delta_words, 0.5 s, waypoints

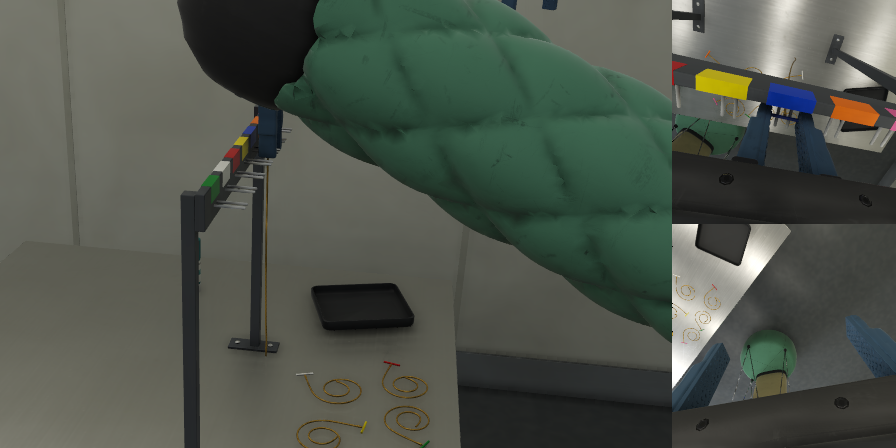R 292 143 1267, 0 100 0, 67 0 74, 110. L -64 289 977, 0 100 0, 11 0 99, 24. Camera 647, 2 37 93, 100 -5 0

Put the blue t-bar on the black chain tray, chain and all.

R right 0 tipaway 0 L right 19 up 14 away 2 close 2
